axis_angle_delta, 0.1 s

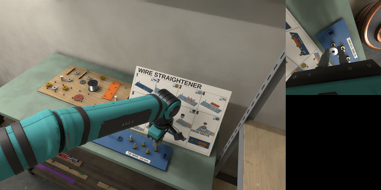R 438 -451 75, 0 0 -100, -80 60 0, 26. Camera -41 -347 763, 74 -4 -67, 1 -100 7

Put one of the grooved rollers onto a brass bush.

position: 0.0 0.0 -0.2; gripper: 1.8
